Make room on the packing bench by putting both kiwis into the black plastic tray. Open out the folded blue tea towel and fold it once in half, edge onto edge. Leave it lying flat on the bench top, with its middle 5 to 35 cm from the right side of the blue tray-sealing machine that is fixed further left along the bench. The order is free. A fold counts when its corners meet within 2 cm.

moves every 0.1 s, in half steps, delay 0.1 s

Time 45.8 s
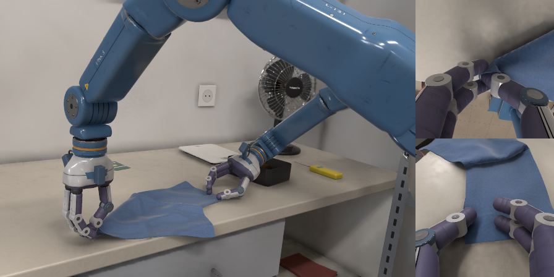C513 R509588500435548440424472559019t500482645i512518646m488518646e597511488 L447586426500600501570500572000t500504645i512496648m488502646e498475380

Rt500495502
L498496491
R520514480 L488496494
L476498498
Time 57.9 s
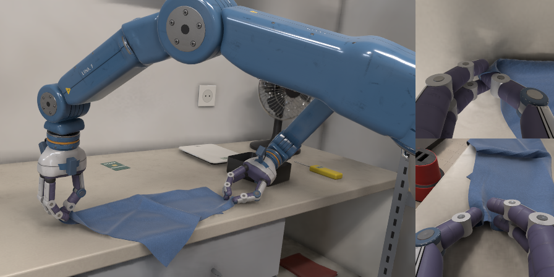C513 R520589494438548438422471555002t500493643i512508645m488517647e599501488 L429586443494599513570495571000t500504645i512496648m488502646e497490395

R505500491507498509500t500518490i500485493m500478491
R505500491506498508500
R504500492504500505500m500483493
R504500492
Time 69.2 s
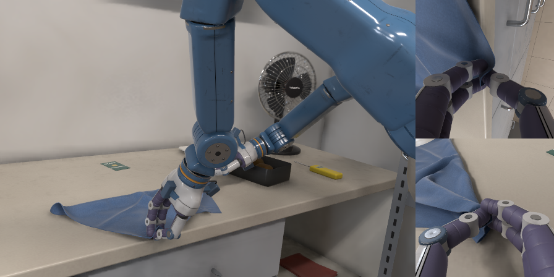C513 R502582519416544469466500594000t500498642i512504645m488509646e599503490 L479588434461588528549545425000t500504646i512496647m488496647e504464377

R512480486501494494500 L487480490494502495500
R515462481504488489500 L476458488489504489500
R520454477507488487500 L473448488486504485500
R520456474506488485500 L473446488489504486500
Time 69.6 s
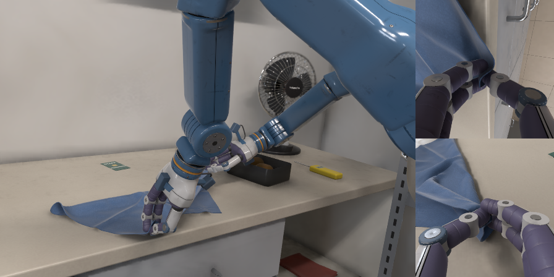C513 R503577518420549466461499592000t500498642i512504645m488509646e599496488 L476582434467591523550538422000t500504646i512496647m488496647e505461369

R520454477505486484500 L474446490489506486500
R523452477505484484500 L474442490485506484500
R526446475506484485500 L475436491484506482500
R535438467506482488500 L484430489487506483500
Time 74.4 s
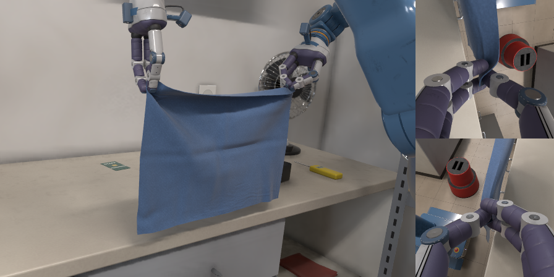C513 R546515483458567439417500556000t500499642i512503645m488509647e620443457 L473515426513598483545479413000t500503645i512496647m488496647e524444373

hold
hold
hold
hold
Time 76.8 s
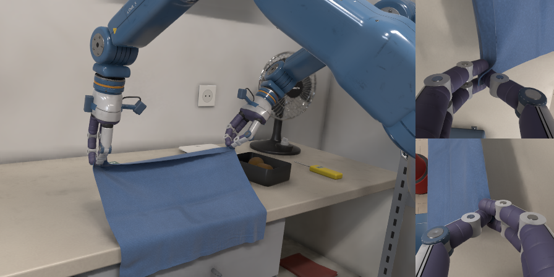C513 R516560513446578466448501585000t500500642i512501645m488509647e601474479 L443560456486598512546517413000t500503645i512496647m488496647e508466395

R465534537501542504500 L463534541513498520500
R465534537499542506500 L465536540514498522500
R467534536499538511500 L465536540514500525500
R470532536499534518500 L467534539515500529500
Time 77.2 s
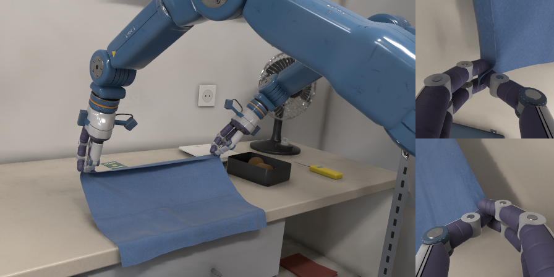C513 R507569524437576485477500597000t500499642i512501645m488508647e598482481 L433568467472594521542532415000t500503645i512496647m488496647e507475403

R473532534500532523500 L470532536516498531500
R475530532501532524500 L471532535516498531500
R476530531500532523500 L473532534516498531500
R478530527499530521500 L476530531514498527500
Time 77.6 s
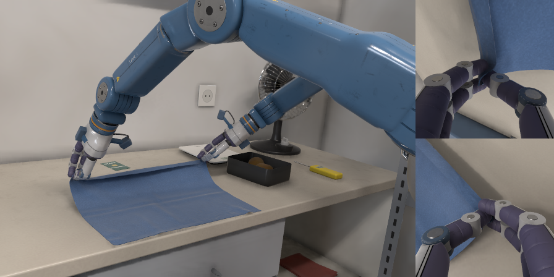C513 R498576534425566501501500600000t500499642i512501645m488508647e596493484 L425576477454583531534549420000t500503645i512496647m488496647e506483409

R493516511501518514500 L489518516509498518500
R508502494501508507500
hold
R518490484 L513492485500500503500
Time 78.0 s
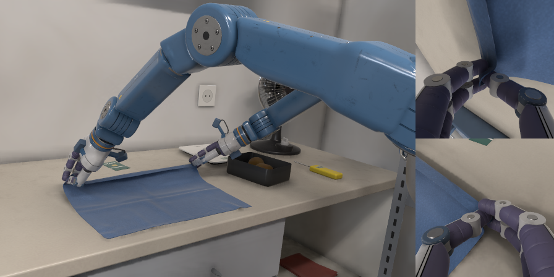C513 R493581540420559511515501599000t500499642i512501645m488508647e595502485 L420581483444574536528558424000t500503645i512496647m488496647e507491413

hold
hold
hold
hold
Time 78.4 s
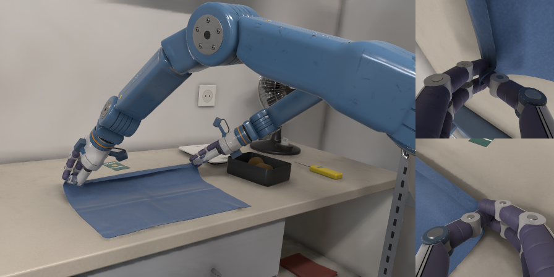C513 R493581540420559512515501599000t500499642i512501645m488508647e595502485 L420581483444574537527558423000t500503645i512496647m488496647e506491413

R524472469501488494500 L517468469495502491500
R534452456501476484500 L526442455491508479500
R538444448500472480500 L534430449491512472500
R540448447498470481500 L534434446490512470500
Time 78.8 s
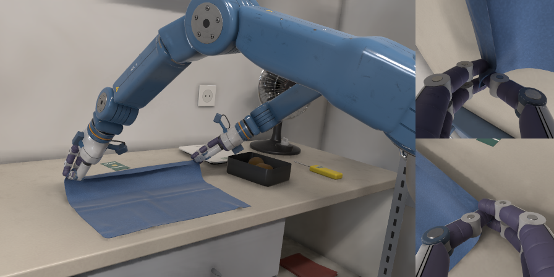C513 R496575536424565504505500600000t500499642i512501645m488508647e596493483 L423574478453581536530552420000t500503645i512496647m488496647e506482406

R543456444500464487500 L536444439487518467500
R546470442501458492500 L543460434486524465500
R547480436499454493500 L547468430486526465500
R548486435498456497500 L549476426488526469500
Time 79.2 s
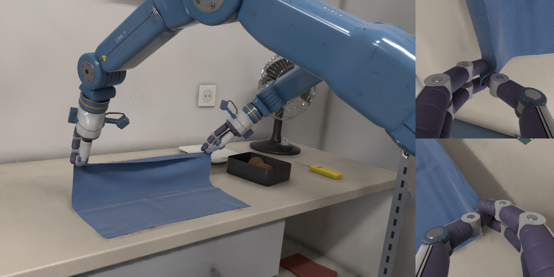C513 R502568527430570488482499598000t500500642i512501645m488508647e598485482 L430564468476591534529540413000t500503645i512496647m488496647e504475398

R551502432495460504500 L550494421497526480500
R552518430492464509500 L550512418505524491500
R547528433491468512500 L547524420510522497500
R542530440495468516500 L547532423512522499500
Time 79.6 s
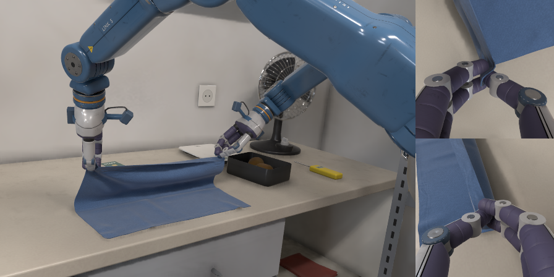C513 R513569513436568465452500588000t500500642i512501645m488508647e600481483 L442564452497593536515536408000t500503645i512496647m488496647e501469378

R535532450507476525500 L538538435510516500500
R529534460520484532500t500515491i500487493m500482491 L533542444508512501500
R526534465530488535500t500510495i500491496m500486494 L529542450507508502500
R527534466533490535500t500505498i500495498m500490496 L528542451507508502500
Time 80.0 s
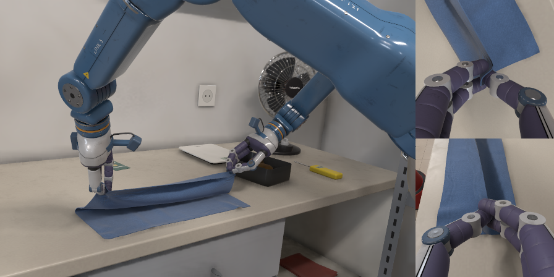C513 R519575505431559459441487580000t500500642i512501645m488508647e601481483 L449572442501590544504544410000t500503645i512496647m488496647e498471365

R525534468530490535500 L526542452508508501500
R522532470529490534500t500506497 L526538455507508502500
R515520481519492521500t500508496i500493496m500489495 L519522465
Rt500507497i500493497m500490495
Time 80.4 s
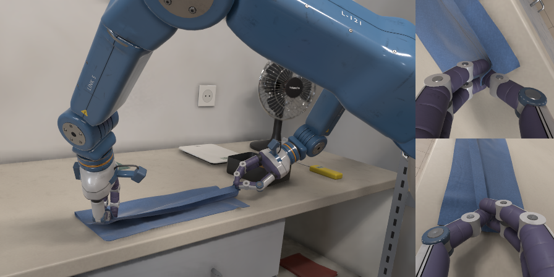C513 R524583499419548466444454569000t500499643i512502646m488508647e600483484 L454582435502587550497550413000t500503645i512496647m488496647e495479354

Rt500508496i500492496m500489495 L509492485499500498500
Rt500510495i500491496m500487494
Rt500512493i500489494m500485493
R501498494t500507497i500493497m500489495 L508494484
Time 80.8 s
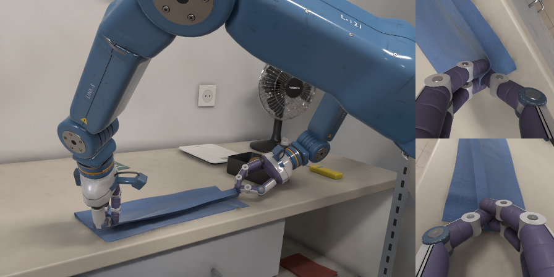C513 R524584498418547466444451567000t500499643i512502646m488508647e600484484 L454583434503586550497550414000t500503645i512496647m488496647e495480353

R499504493497498500500m500490495 L508500481
R500512490496494498500 L510504480
R499514488495492496500 L510508480
R499514488495494496500m500489495 L511508479
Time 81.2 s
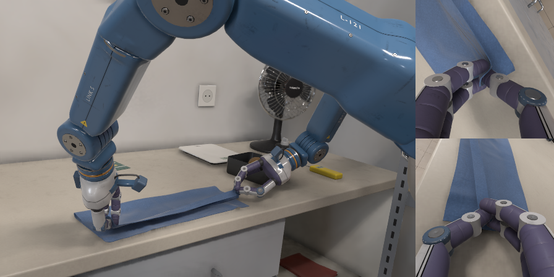C513 R524585498419547464442452566000t500499643i512502646m488508647e600486485 L455585434503586550497550414000t500503645i512496647m488496647e495481353

R500510490 L510506480
R501508492500498500500 L508500481
L509496483
hold
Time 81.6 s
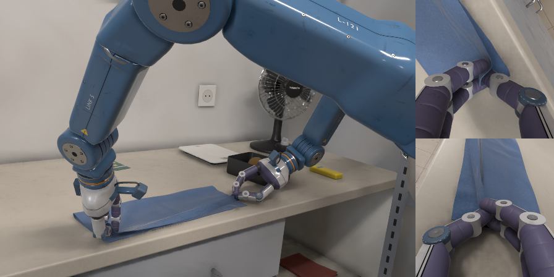C513 R523589497421547460440455566000t500499643i512502646m488508647e599489486 L455588433503586550497550414000t500503645i512496647m488496647e494482353

Rt500509495i500491495m500487494
Rt500511494i500489494m500485493
Rt500513492i500487493m500483492
Rt500516491i500486493m500481491
Rt500518489i500484491m500480489 L506492485
Rt500518488i500484491m500479489 L506492488
Rt500518488 L507492487
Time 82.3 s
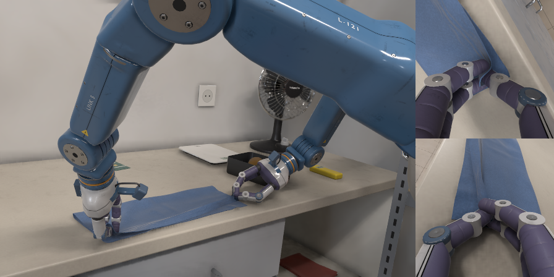C513 R523589497421547460439454565000t500500643i512501645m488508647e599489486 L455588433503586550497550414000t500503645i512496647m488496647e494482353

R502498496
hold
hold
R504500495496500498500t500514491i500488493m500482491 Lt500480488i500517491m500516491
R504500495492500493500t500499498i500501498m500495496 L506490485t500493494i500506495m500506495
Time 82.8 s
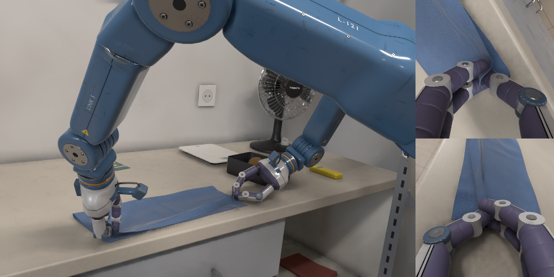C513 R523589497422547460439455565000t500500643i512501645m488508647e599490486 L455588433503586550497550414000t500503645i512496647m488496647e494482354

R504500495489500489500t500482502i500517501m500510499 L506488485t500507499i500494499m500494499
R504500492486500488500t500477503i500518501m500515500 L508488484t500512501i500489500m500490500
R504500492486500488500t500474504i500519502m500516500 L508488481t500514502i500488501m500488501
R507498492489500489500t500485502m500513500 L507490479i500491501
